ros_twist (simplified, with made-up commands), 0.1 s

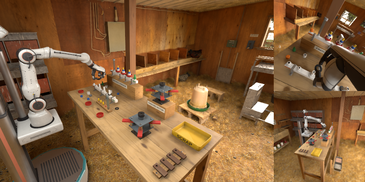R 629 109 1024, 1 17 -99, 100 -1 1, 15, tips 24 41 155, 25 89 157, 9 64 90, -14 61 80, -32 59 73. Base. Camera 76 -1236 1522, 56 72 -41, 79 -61 0

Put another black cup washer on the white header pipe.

twist: {linear: {x: -0.011, y: -0.006, z: 0.001}, angular: {x: 0.01, y: 0.01, z: 0.05}}
gripper: {position: 0.000}
thumb: {thumb_x: 0.000, thumb_y: 0.000, thumb_z: 0.000}
index: {index_x: 0.000, index_y: 0.000, index_z: 0.000}
middle: {middle_x: 0.000, middle_y: 0.000, middle_z: 0.000}
ring: {ring_x: 0.000, ring_y: 0.000, ring_z: 0.000}
little: {little_x: 0.000, little_y: 0.000, little_z: 0.000}
cmd_vel: {linear: {x: 0.000, y: 0.000}, angular: {z: 0.00}}
